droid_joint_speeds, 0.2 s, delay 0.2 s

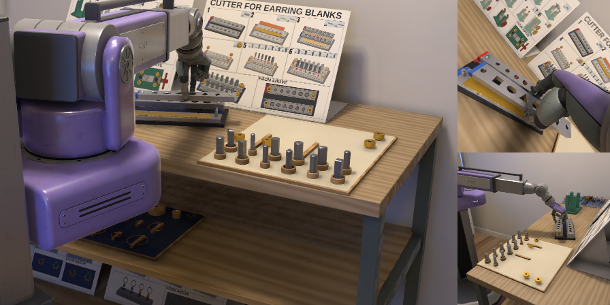R joints -32 84 157 4 -47 -6, 671 411 82, -1 1 -100, 81 58 0, 28, tips 14 24 122, 24 67 123, 7 68 123, -8 28 65, -17 31 56. Torso joints 702. Base. Camera -544 -895 626, 67 64 -37, 69 -72 1

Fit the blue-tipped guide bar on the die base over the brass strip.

[-0.04, -0.06, 0.006, 0.00, 0.06, 0.03, 0.86, 0.000, 0.000, 0.000, 0.000, 0.000, 0.000, 0.000, 0.000, 0.000, 0.000, 0.000, 0.000, 0.000, 0.000, 0.000, 0.000, 0.000, 0.000, 0.00]
